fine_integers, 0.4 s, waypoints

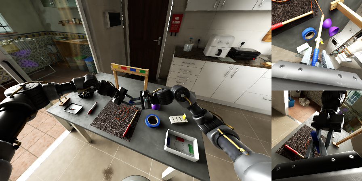R 533 19 225, 23 86 -46, 80 11 60, 14. L 561 21 197, -1 -80 -60, 62 -48 62, 33. Base. Camera 135 -1 663, 76 -1 -65, -1 -100 0
53255,1930,22505,-12821,-20958,-14352,1442,56102,2086,19701,21208,7349,-3730,3303,0,0,0

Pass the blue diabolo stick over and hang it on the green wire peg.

53213,1860,22574,-12854,-20954,-14356,38,56031,3484,20684,21226,7386,-3615,3746,104,-1,-3
